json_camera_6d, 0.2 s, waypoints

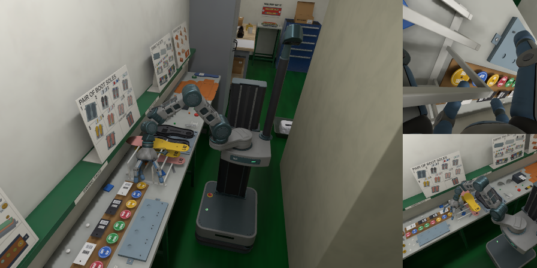R -292 227 1305, -8 100 3, -43 -1 -90, 160, tips 0 -128 134, 100 0 154, 0 72 158, -14 0 158. Base. Camera 1855, 5 -82 -56
{"arm": {"position": [-0.292, 0.227, 1.305], "rotation": [0.901, 0.082, -0.426, -0.427, -0.010, -0.904], "gripper": 0.160, "thumb": [0.000, -0.128, 0.134], "index": [0.100, 0.000, 0.154], "middle": [0.000, 0.072, 0.158], "ring": [-0.014, 0.000, 0.158]}, "base": [0.000, 0.000, 0.000]}

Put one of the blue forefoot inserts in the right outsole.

{"arm": {"position": [-0.292, 0.242, 1.306], "rotation": [0.842, 0.032, -0.539, -0.539, -0.001, -0.842], "gripper": 0.160, "thumb": [0.000, -0.121, 0.140], "index": [0.100, 0.000, 0.154], "middle": [0.000, 0.073, 0.158], "ring": [-0.014, 0.000, 0.157]}, "base": [0.000, 0.000, 0.001]}
